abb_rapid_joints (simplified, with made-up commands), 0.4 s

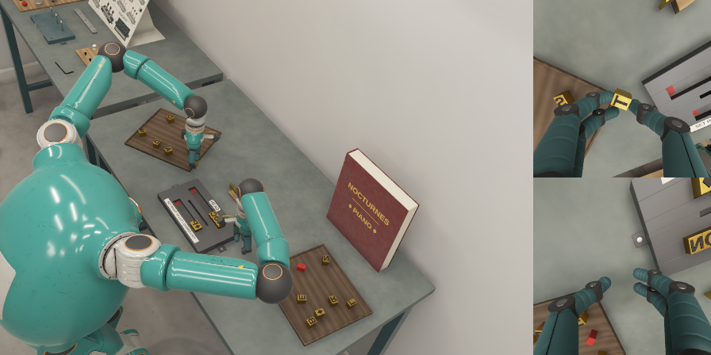R joints 103 78 -72 124 98 -86 2, 419 -208 60, 0 0 -100, 38 92 0, 30, tips 0 -24 145, 12 23 146, -12 24 147. L joints 125 67 -98 110 -75 75 -62, 473 161 66, 0 1 -100, -61 -79 0, 15, tips 0 17 145, 12 -19 147, -12 -11 144. Torso joints 411. Base. Camera -229 -929 1336, 49 51 -71, 79 -59 12
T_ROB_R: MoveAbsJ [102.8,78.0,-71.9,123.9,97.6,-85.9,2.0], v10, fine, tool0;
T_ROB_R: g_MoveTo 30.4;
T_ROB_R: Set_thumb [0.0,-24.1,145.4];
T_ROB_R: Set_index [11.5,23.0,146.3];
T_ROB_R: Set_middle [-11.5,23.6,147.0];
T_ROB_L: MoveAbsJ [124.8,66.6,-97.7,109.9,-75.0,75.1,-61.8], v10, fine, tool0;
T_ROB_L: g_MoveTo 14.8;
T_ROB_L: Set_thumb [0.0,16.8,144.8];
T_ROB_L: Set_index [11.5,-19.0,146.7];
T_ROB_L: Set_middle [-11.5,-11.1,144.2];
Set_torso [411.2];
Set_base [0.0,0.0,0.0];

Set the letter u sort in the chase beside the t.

T_ROB_R: MoveAbsJ [97.6,87.0,-71.6,114.2,97.7,-84.5,-45.6], v300, fine, tool0;
T_ROB_R: Set_index [11.5,23.4,146.2];
T_ROB_R: Set_middle [-11.5,23.7,146.9];
T_ROB_L: MoveAbsJ [125.8,48.3,-92.5,107.9,-75.2,75.4,-68.6], v400, fine, tool0;
T_ROB_L: g_MoveTo 0.5;
T_ROB_L: Set_thumb [0.0,10.3,142.5];
T_ROB_L: Set_index [11.5,-9.9,143.6];
T_ROB_L: Set_middle [-11.5,-11.4,144.3];
Set_torso [412.6];
Set_base [0.0,0.1,0.0];
